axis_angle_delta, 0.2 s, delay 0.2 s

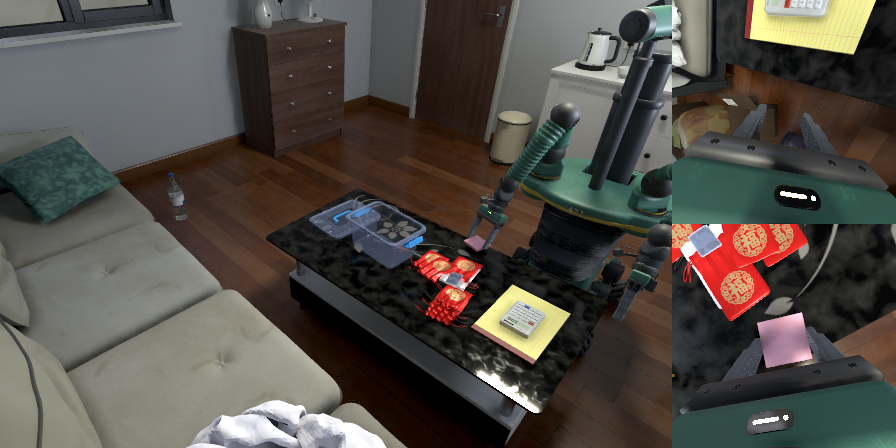R 438 -260 199, 39 -11 -91, -28 -96 0, 75. L 610 292 293, 50 0 -87, -87 0 -50, 60. Base. Camera 1871 335 1238, -59 -59 -55, -71 71 0

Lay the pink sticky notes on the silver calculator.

right position: 5.1 6.0 3.9; rotation: -0.09 -0.23 0.97 3.0; gripper: 6.5
left position: 0.0 0.0 0.0; rotation: 0.97 -0.24 0.02 0.1
base: 0.0 0.0 0.0
